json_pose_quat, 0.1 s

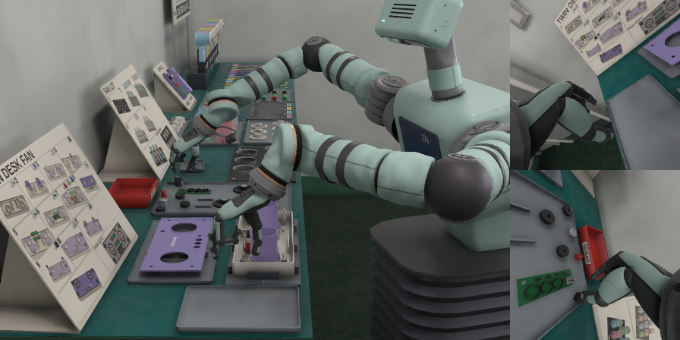R 569 -512 64, 9 -34 -94, 97 23 1, 15, tips 13 20 104, 13 59 105, 5 37 62. L 570 217 132, 0 0 -100, -100 0 0, 36, tips 13 -6 104, 13 -73 105, 5 -36 62. Base. Camera 781 1331 618, -21 -93 -29, -98 22 -1
{"right": {"position": [0.569, -0.512, 0.064], "rotation": [0.144, 0.611, 0.771, -0.106], "gripper": 0.015, "thumb": [0.013, 0.020, 0.104], "index": [0.013, 0.059, 0.105], "middle": [0.005, 0.037, 0.062]}, "left": {"position": [0.570, 0.217, 0.132], "rotation": [0.000, 0.707, -0.708, -0.001], "gripper": 0.036, "thumb": [0.013, -0.006, 0.104], "index": [0.013, -0.073, 0.105], "middle": [0.005, -0.036, 0.062]}, "base": [0.000, 0.000, 0.000]}

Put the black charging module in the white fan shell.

{"right": {"position": [0.573, -0.535, 0.055], "rotation": [0.155, 0.602, 0.774, -0.118]}, "left": {"rotation": [0.001, 0.706, -0.708, -0.001], "middle": [0.005, -0.037, 0.062]}}
